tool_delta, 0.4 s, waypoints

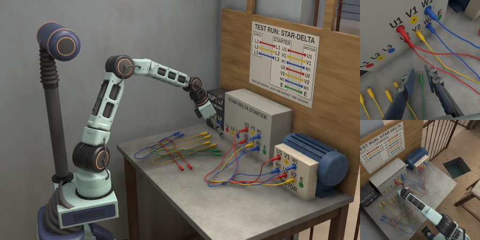R 179 828 1826, 48 87 8, 15 1 -99, 29. Base. Camera 949, 0 38 92, 100 1 0

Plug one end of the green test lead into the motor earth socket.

R451486543492501513500
